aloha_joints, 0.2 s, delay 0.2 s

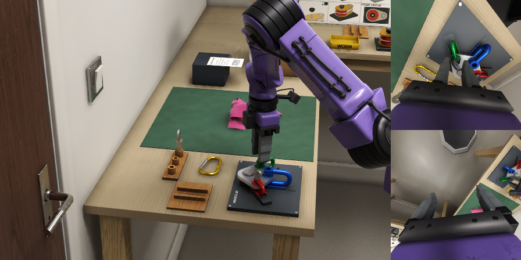R joints 150 37 73 110 101 117 -151, 345 -99 352, 0 0 -100, 0 100 0, 94. L joints 145 28 19 113 -33 -56 131, 465 236 75, 0 0 -100, -98 18 0, 31. Torso joints 762. Camera -700 1032 839, 79 -42 -45, -47 -88 0
[2.525, 0.494, 0.327, 1.969, -0.571, -0.981, 2.285, 0.33, 2.617, 0.647, 1.267, 1.921, 1.767, 2.042, -2.642, 1.00, 0.762]

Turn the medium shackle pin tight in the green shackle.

[2.560, 0.391, 0.251, 1.969, -0.449, -0.900, 2.587, 0.00, 2.617, 0.645, 1.267, 1.919, 1.767, 2.042, -2.641, 1.00, 0.762]
